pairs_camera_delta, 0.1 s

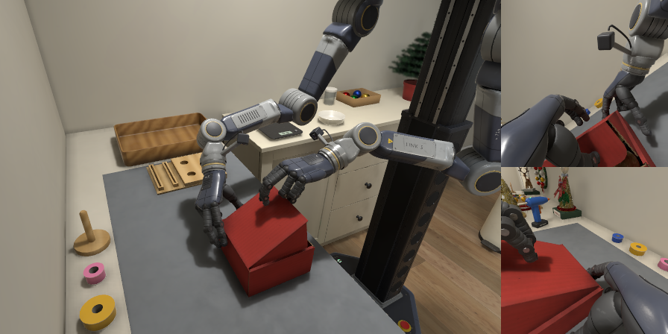R -41 141 724, 46 86 21, -42 43 -80, 96, tips 15 -12 123, 24 107 124, 6 106 125, -10 40 66, -22 39 59. L 56 75 677, -49 84 22, 74 27 61, 50, tips 15 -13 124, 23 -78 125, 7 -79 125, -10 -40 66, -21 -39 60. Base. Camera 545, 3 -86 -51

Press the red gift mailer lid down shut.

R: position x=+0 y=+0 z=+0 rotation rx=+0.0 ry=-0.1 rz=+0.0 thumb thumb_x=+0 thumb_y=+0 thumb_z=+0 index index_x=+0 index_y=-2 index_z=+0 middle middle_x=+0 middle_y=+0 middle_z=+0 ring ring_x=+0 ring_y=+0 ring_z=+0 little little_x=+0 little_y=+0 little_z=+0 | L: position x=+0 y=+14 z=+9 rotation rx=+0.0 ry=-0.1 rz=+0.1 grip=-1 thumb thumb_x=+0 thumb_y=-1 thumb_z=+0 index index_x=+0 index_y=+0 index_z=+0 middle middle_x=+0 middle_y=+0 middle_z=+0 ring ring_x=+0 ring_y=+0 ring_z=+0 little little_x=+0 little_y=+0 little_z=+0 | base forward=+0 left=+0 turn_left=+0.0
